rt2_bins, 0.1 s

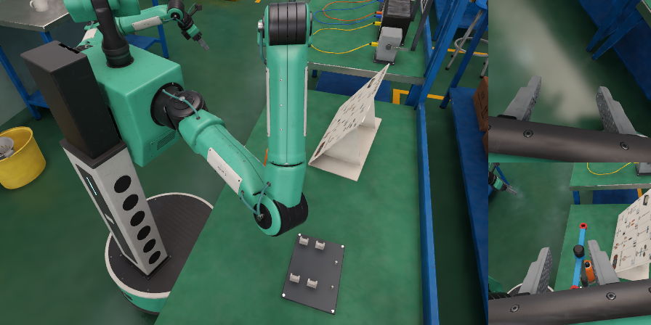R 222 -456 576, 72 46 -52, 54 -84 0, 44. L 642 247 210, 47 -21 -86, -43 -90 -2, 68. Base. Camera -424 -847 921, 55 44 -71, 61 -79 -2

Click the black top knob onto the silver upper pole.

0 122 127 134 128 128 128 152 128 128 128 128 128 128 97 128 128 128
